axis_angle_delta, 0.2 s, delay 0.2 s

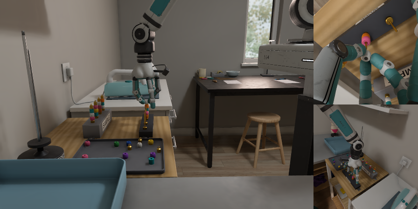R 544 -246 103, 0 0 -100, 99 -15 0, 11, tips 0 -13 146, 89 -29 145, 8 12 146, -8 11 146, -89 -29 145. Base. Camera 632 669 313, -14 -96 -24, -99 15 -2

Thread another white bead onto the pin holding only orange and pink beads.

position: 0.0 0.0 -2.0; rotation: -0.29 -0.95 -0.05 0.1; gripper: 0.0; thumb: 0.0 0.8 -0.4; index: 0.0 0.0 0.0; middle: -0.4 -0.6 -0.4; ring: 0.3 -0.6 -0.4; little: 0.0 -0.1 0.0
base: 0.0 0.0 0.0
